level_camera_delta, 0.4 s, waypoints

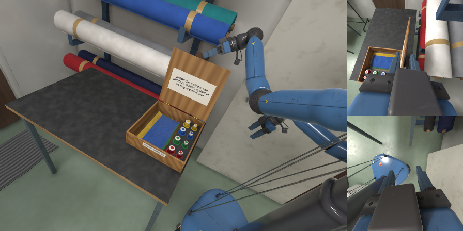R 606 608 633, -35 94 8, 21 0 98, 60. L 242 308 831, -73 64 22, 42 18 89, 26. Base. Camera 753, 15 67 73, 97 -22 0

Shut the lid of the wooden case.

R499500499 L486502506499499498500 B500500500
